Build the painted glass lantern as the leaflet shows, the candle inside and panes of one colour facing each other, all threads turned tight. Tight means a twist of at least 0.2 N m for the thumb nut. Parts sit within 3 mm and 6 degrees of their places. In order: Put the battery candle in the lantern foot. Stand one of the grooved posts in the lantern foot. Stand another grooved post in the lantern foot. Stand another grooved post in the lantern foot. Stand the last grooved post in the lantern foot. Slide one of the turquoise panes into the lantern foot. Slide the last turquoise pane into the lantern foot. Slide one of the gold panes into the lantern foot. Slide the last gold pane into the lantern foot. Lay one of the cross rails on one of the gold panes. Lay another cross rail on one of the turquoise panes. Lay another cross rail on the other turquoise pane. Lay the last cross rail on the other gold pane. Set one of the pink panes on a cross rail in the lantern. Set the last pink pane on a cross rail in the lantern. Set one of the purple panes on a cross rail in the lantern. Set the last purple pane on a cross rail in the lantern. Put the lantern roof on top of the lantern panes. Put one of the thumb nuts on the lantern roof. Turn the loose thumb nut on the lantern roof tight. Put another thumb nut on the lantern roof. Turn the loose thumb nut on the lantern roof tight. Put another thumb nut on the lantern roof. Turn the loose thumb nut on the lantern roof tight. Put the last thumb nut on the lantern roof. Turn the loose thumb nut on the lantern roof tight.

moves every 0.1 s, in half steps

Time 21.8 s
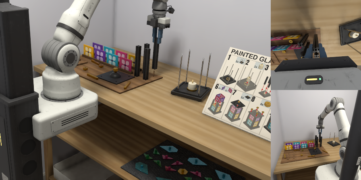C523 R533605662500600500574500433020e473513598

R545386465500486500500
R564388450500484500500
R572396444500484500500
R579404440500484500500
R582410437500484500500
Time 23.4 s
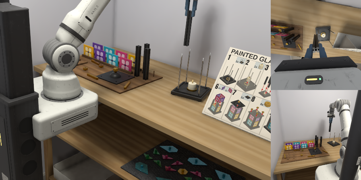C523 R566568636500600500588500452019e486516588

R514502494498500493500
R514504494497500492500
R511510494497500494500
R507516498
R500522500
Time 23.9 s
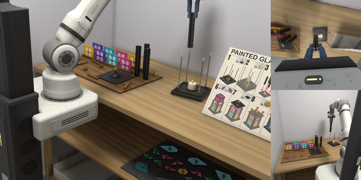C523 R569570635505600498587495452019e487516588

R497520500
R496518502
R499516501
R504514498502500504500
R511510494506500508500
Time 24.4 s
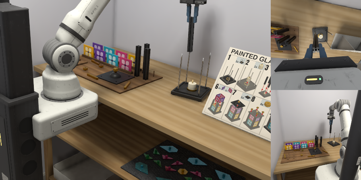C523 R569575635504600497587495452019e487516588

R512506492508500510500
R507502495
hold
hold
hold
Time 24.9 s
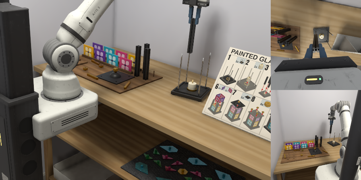C523 R570576634500600500588500452019e489518587

R500524500
R500554500
R500582500
R499594501
R499602501
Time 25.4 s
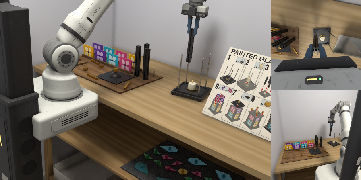C523 R570587634500600500588500452020e490518588

R499602501
R500600500
R500592500
R500570500
R499544501499500501515
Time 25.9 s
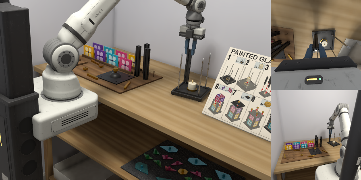C523 R570613634500600500588500452019e494523590

R499518501
hold
R500500500
hold
hold
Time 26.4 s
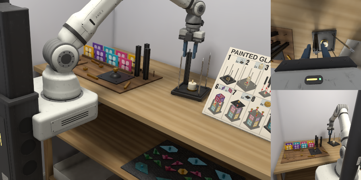C523 R570616634500600500588500452034e495524591

hold
hold
R499466499
R499434499
R490420502501502499500
R475436507501502499504
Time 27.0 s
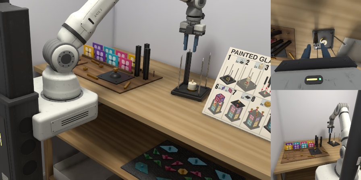C523 R570608634500600500588500452034e492521589

R437460521506508497500
R398480532510514495500
R372496540511518494500
R365506542512520492500
R365516545512520492500
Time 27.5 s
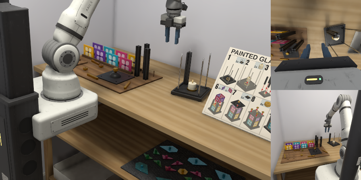C523 R546602643506600507581500441038e474508586

R367518542512518492500
R391522534508514494500
R423524522506508497500
R462518512503504500500
hold
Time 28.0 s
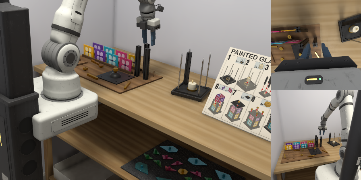C523 R522607650512598513574500433038e460502583

R499500501
R500500500
hold
R500512500
R499534501
R500554503499500499500
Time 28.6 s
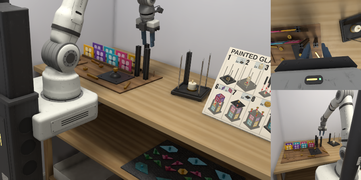C523 R522610651511599513574500433038e461503584

R500558503
R500544500
hold
hold
hold
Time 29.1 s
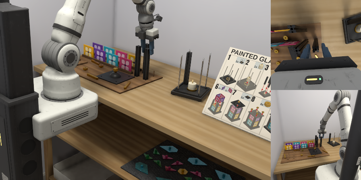C523 R522618651512599512574499433038e464505588

R500500500500500500470
hold
hold
hold
hold
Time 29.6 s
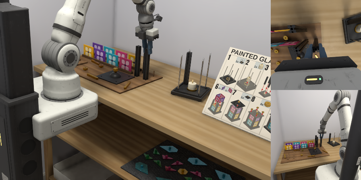C523 R522619651512599512574499433020e464505588

hold
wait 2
R500474500
R500444500
R500412500
R501394499
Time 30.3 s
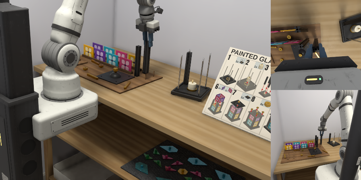C523 R522606651512599512574499433020e461503584

R511376497500496500500
R524366492501492501500
R543366482501490501500
R564374474500490500500
R586394468500490500500
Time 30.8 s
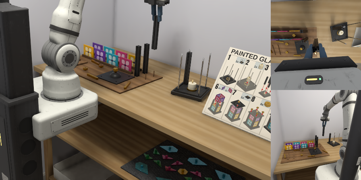C523 R532574647510599514579500439020e457500577

R606414461500490500500
R622440454501488499500
R631460451500488497500
R632476450499490499500
R635486450499490499500
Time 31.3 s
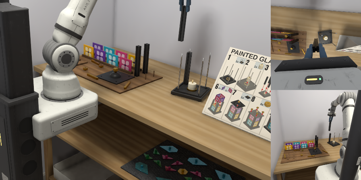C523 R562562635509599514584500446020e474506579

R636498448501490499500
R629510450501490499500
R601526460
R568536475
R531526490
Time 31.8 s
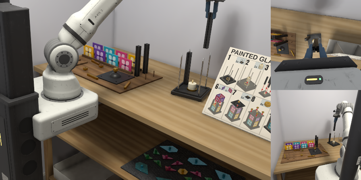C523 R588567625508598515587500451020e496521581

R508508497
hold
R497498500500498500500
hold
hold
hold
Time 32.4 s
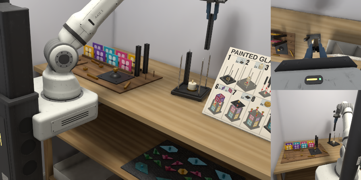C523 R588568625508598515588500452020e497522581

R504500496498500496500
R511502494497500494500
R512504492495500493500
R514506494497500494500
R507512495498500496500
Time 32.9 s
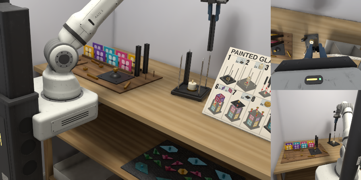C523 R591569624512598513588496452020e497521581

R503518497
R499520499
R497520500
R497516500
R500516500
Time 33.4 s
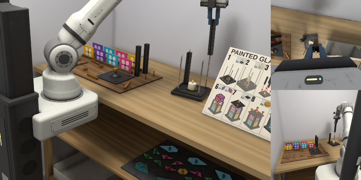C523 R591574623513598513587494452020e496520581

R506512497503500506500
R512510492505500510500
R511506494505500510500
hold
hold
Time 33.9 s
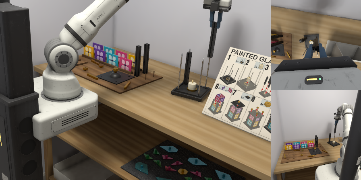C523 R593576622508599515588500452020e500524580

R499496499
hold
hold
R500524500
R500552500
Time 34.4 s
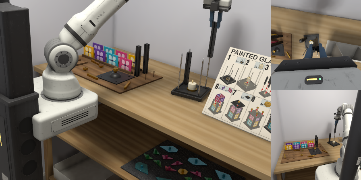C523 R593577622508598515588500452020e500524580

R500582500
R500594500
R500602500
R500602500
R500598500
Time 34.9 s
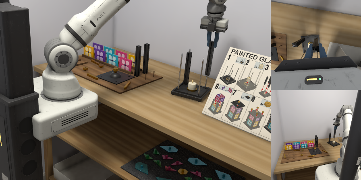C523 R592601622508599515588500452020e502525581

R500592500
R500570500
R501546499500502500515
R501520499
hold
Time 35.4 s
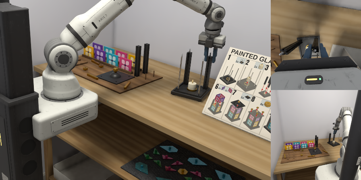C523 R593616622508599515587500451030e505529582

hold
hold
hold
R500468500
R497438500
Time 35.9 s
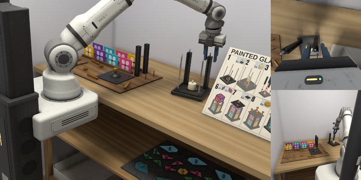C523 R593613622508599515587500451035e504529582

R490414505
R477414514500500500504
R447428538496504502500
R414450559494508503500
R393474573493510505500
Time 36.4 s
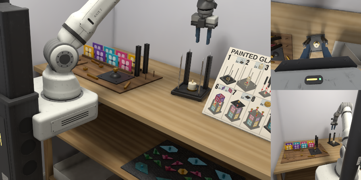C523 R580596631508599512586500448039e495520583

R389488575493510505500
R389498575493510505500
R388502576493510505500
R386506578493510507500
R388510576493510507500
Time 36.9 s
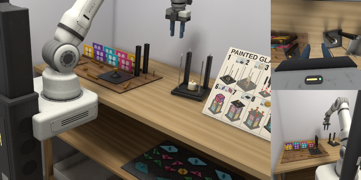C523 R552596651505600506581500441039e480513590

R389514578495510506500
R389518575495510506500
R390524573495510506500
R397532571495510506500
R422540556496508504500
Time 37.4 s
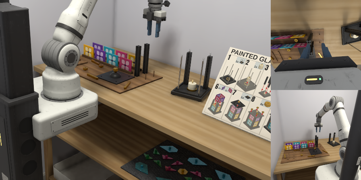C523 R525602670501600500575499434039e470512599

R449542535
R478530512
hold
R500500500
hold
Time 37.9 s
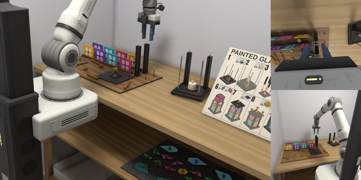C523 R521607672500600500574500433039e469514602

hold
R500524500
R500548500
R500562500
R500554500
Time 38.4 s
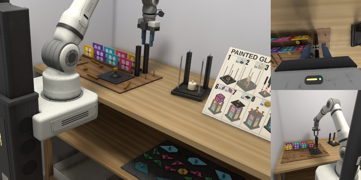C523 R521615673500600500574500433039e470516605

R499532499
R500512500
hold
R500498500500500500470
hold
hold
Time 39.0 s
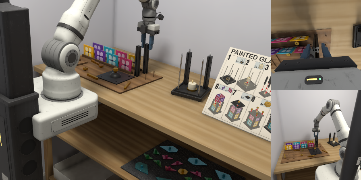C523 R521619673500600500574500433034e471517606

hold
hold
hold
hold
hold
R500474500
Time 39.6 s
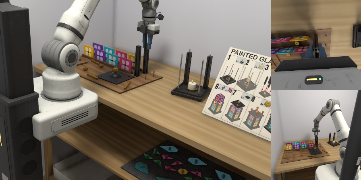C523 R521619673500600500574500433020e471517606

R501446499
R501416496
R507402490
R521388471500496500500
R540386450500494500500
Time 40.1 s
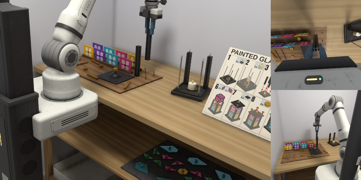C523 R524596669500600500575500434019e468512599

R555394428500492500500
R565406416500492500500
R572420409500490500500
R576428404500490500500
R580434400499490499500
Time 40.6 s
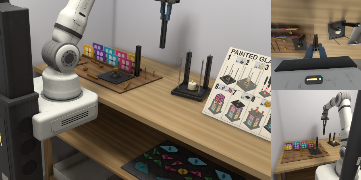C523 R541574647500600501580501440019e470507587

R581438398499490499500
R581444396499490499500
R581450396500492500500
R584458395500492500500
R586466394500490500500
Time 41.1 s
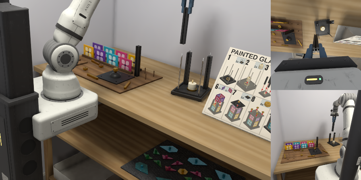C523 R562561620500600501585501447019e477507578

R586486394499490499500
R579506401499492499500
R556534429
R529548462
R509538487
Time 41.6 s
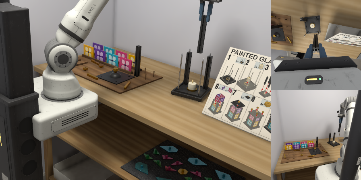C523 R576566602500600500587500451019e487511573

hold
hold
hold
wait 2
R504500498500498497500
R510502495497498494500
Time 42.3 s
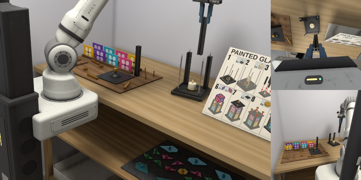C523 R576568602500600500587500451019e487511573

R514504494495500493500
R513506495497500494500
R508512497498500496500
R501518499
R497522500
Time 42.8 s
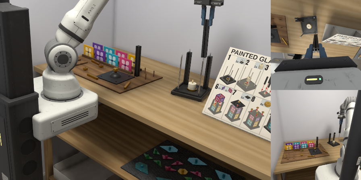C523 R578571601505600498587495452019e487511573

R496520502
R499516501
R500514500501500501500
R507512495505500507500
R512510492506500511500
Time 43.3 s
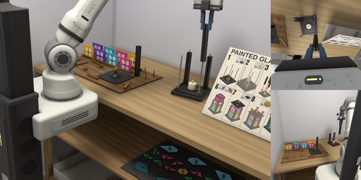C523 R579575601504600498587496452019e488512573

R511506494
hold
hold
hold
hold
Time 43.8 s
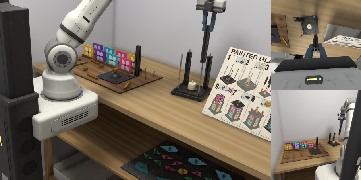C523 R580576600500600500587500452019e490514573

R500524500
R500554500
R500582500
R500594500
R500600500
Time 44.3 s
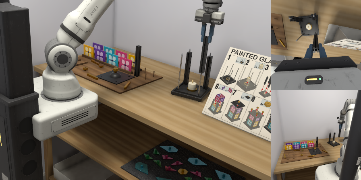C523 R580590600500600500588500452019e492515573

R500602500
R500600500
R500592500
R500568500
R500544500500500500515
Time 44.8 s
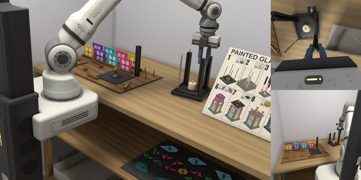C523 R580614600500600500588500452019e497519575

R499520499
hold
hold
hold
R500498500
hold
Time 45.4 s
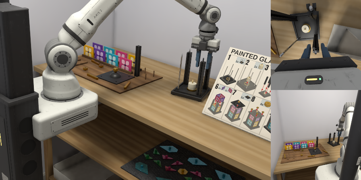C523 R580616600500600500588500452034e498520575

hold
hold
R500468500
R499434501
R490410508
R474414520500502500504
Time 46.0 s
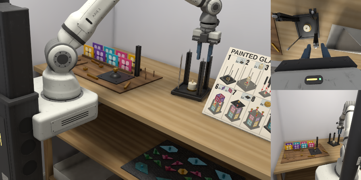C523 R579606600500600500588500452034e494517574

R446432545500504500500
R416454572500508500500
R397474587500510500500
R393488592501510501500
R391498590500510503500
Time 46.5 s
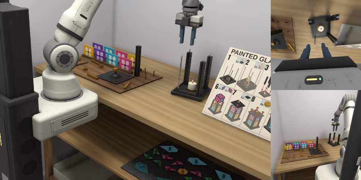C523 R562595615501600500585499447038e479508578

R391504590500510503500
R393506592500510500500
R393510592500512500500
R393512592501512501500
R393518592501510501500
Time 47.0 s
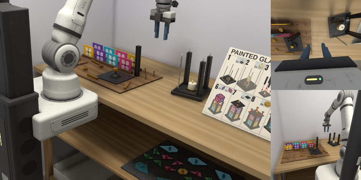C523 R532597641501600500579499438038e466504584

R395526589501510501500
R399532584500510503500
R424540566
R450544543501504501500
R477532520
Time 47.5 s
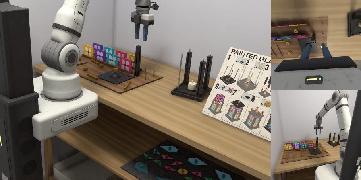C523 R511605660500600500574500433038e461506592

hold
hold
hold
hold
R500524500
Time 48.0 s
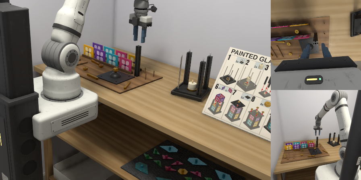C523 R510607660500600500574500433038e461506592

R499548501
R500562503
R501552501
R499532499
R499512499
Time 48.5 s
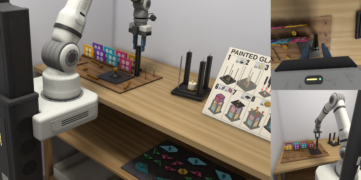C523 R510618661500600500574500433038e464509597

hold
R500498500499500499470
hold
R500500500
hold
